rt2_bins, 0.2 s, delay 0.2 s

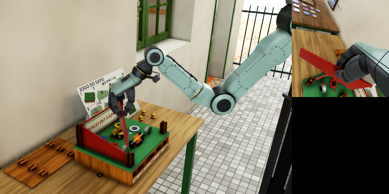R 715 -119 322, 1 -1 -100, 100 -6 1, 1, tips 20 46 148, 31 66 149, 8 65 149, -14 52 68. Base. Camera 917 861 857, -27 -87 -42, -96 28 4

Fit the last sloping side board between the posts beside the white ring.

0 112 97 127 127 127 152 255 128 128 128 128 128 128 128 128 128 128 128 128 128 128 128
